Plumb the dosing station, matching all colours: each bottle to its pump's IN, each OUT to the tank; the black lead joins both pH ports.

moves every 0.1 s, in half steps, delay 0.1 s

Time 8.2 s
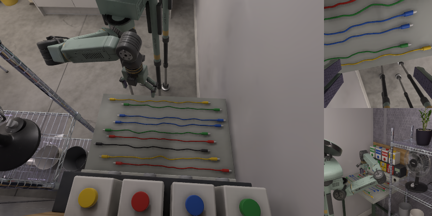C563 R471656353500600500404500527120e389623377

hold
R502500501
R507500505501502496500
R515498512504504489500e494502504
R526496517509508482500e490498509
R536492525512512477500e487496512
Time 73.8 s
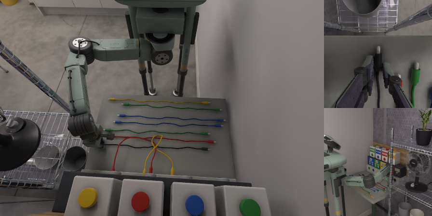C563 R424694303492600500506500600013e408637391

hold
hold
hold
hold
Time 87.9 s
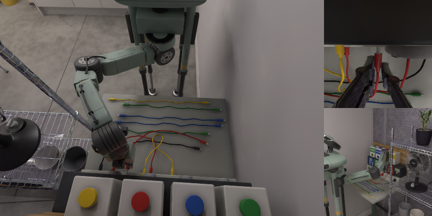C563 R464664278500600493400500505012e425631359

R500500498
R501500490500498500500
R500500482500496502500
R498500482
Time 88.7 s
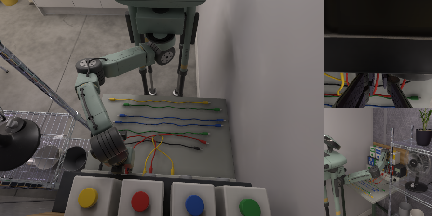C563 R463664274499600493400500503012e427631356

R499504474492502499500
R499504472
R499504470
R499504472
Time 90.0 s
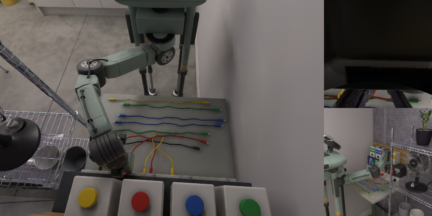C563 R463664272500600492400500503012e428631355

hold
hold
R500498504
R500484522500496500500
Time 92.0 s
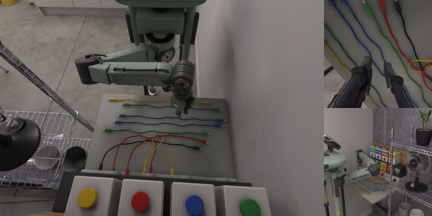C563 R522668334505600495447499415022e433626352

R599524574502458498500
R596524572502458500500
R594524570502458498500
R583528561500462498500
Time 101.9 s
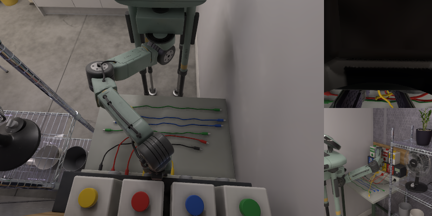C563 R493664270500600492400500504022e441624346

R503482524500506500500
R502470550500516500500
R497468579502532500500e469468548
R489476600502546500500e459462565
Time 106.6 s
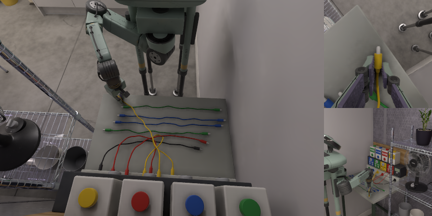C563 R439694364494600504564500577012e415632448

hold
hold
R500500500500500500510
R500500500500500500509
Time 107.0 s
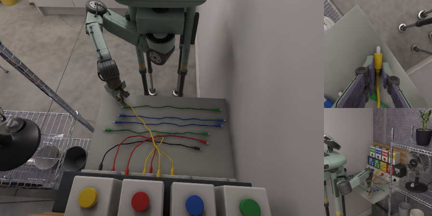C563 R440694364494600504564500577012e415632448

hold
hold
hold
hold
R500482500
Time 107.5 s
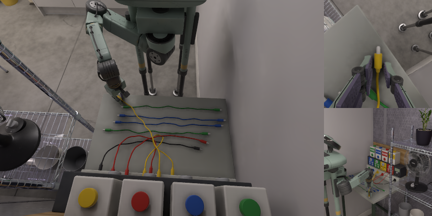C563 R440694364495600504564500577021e415632448

R498462500
R492444505
R487440509
R482458516502500502500e504508514
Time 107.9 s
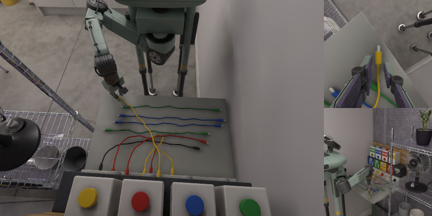C563 R438683365494600504564501577021e417629450

R478482519e494536515
R485498512e493532509
hold
R500500500
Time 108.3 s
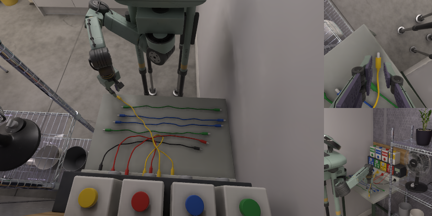C563 R435681368494600504564500577021e417634452

hold
R502504498
R513522489498500498500e506478497
R524540481498502496500e505470489
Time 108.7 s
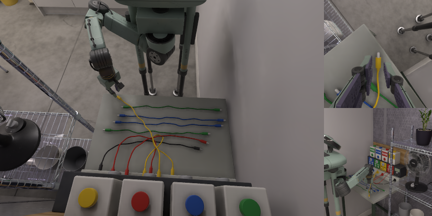C563 R436683367494600504564500577021e417632451

R523548485
R513546491
R506538495
R504528498
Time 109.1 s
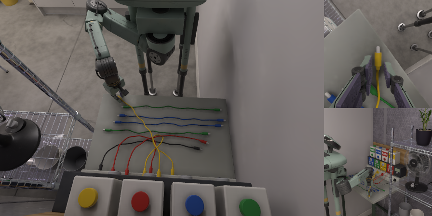C563 R439692365495600504564500577021e416631449

R502514500
hold
hold
R500502500500500500479
hold
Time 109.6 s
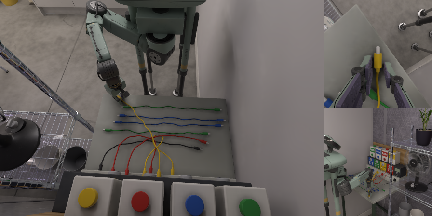C563 R440694364495600504564500576021e415633448

hold
hold
hold
hold
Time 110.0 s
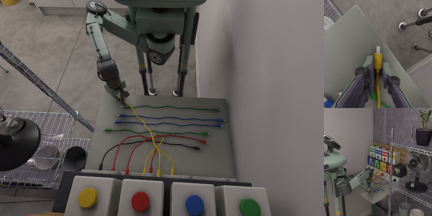C563 R440694364495600503565500576013e415633448

hold
hold
hold
hold
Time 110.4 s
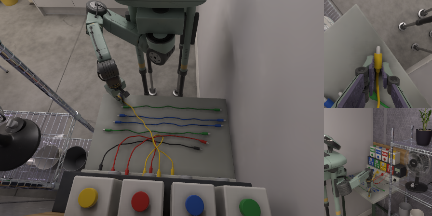C563 R440694364495600504565500576012e415633448

R500474500500498500500
R500450500500494500500
R500446498500486500500
R500454496500480500500
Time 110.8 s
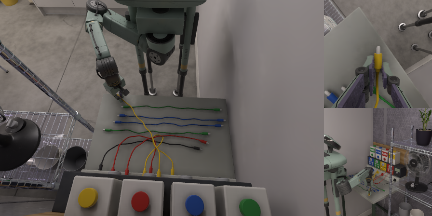C563 R440688364495600503562501579012e416631449

R503448490502470500500
R504434481502460500500e495478474
R507426469500452500500
R509418457500446502500
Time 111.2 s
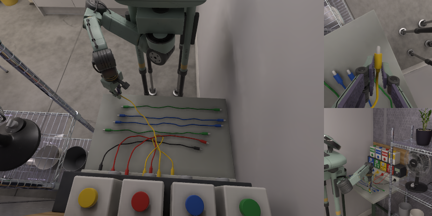C563 R440677362494600503545500589012e415628446

R512420448500444502500
R514426442500444502500
R515430434500444502500
R516440430500446502500
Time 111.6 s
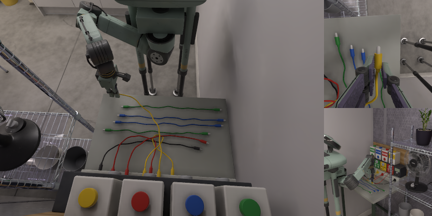C563 R443658350493600500500500600012e412623427

R515456434500454500500
R514468442500460500500e501488434
R512478448498466502500
R513480450498468502500
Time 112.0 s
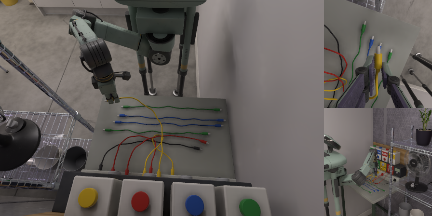C563 R446650338493600498471500596012e411621414

R515476438498460500500
R518472424498452500500
R517476432498458502500
R512480448498466502500e512492448
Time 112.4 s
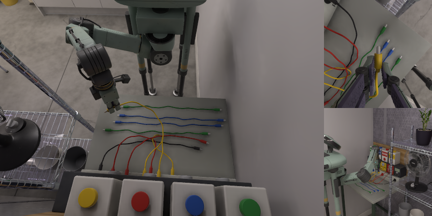C563 R449644325494600495444500583012e412620400

R513480450498468500500e513492454
R514478444498464500500
R517474432498458500500
R518470426498454502500
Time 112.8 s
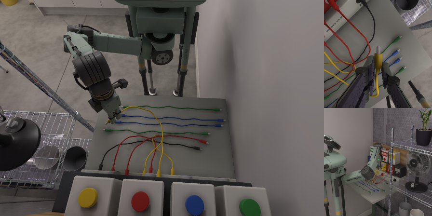C563 R453639311495600493422500562012e417619384

R515474438498460502500
R513482452498468500500
R510484449498468500500e526492459
R509484435498462500500e533492450
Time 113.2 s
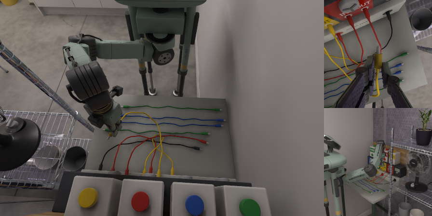C563 R455634300496600491409500540012e421618374

R508490429498458500500e534498446
R504498431498460500500
R502502443496472500500
R499506452498482502500
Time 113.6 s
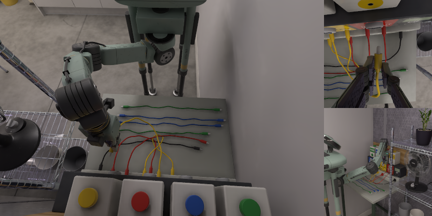C563 R457632286499600490401501512012e428618363

R497508454498492502500
R497508454
R499506472
R499502490
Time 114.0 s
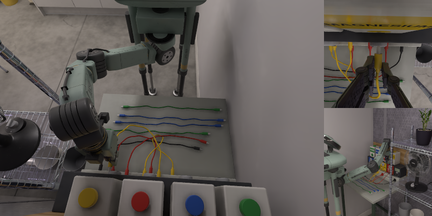C563 R457634275500599490400500504012e433619356

hold
hold
hold
R501500490
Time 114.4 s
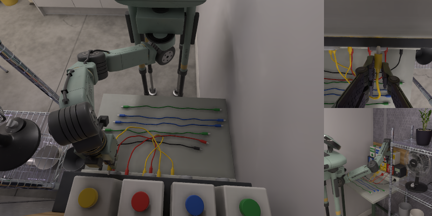C563 R456634274499599489400500504012e434619355

R500500482500498498500
R500500480
R498500482
R498500484498500500500
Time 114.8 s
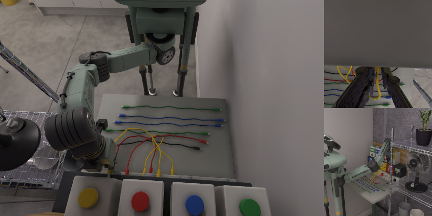C563 R456634271501599489400501503012e437619352

R500502484496500500500
R500504480494500501500e504496500
R499504476494500501500
R501504474494500501500
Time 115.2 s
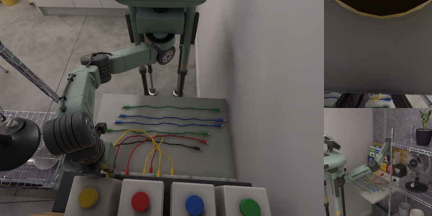C563 R456634268500599488400501503012e438619352

R501506472
hold
hold
R501502490498500500500
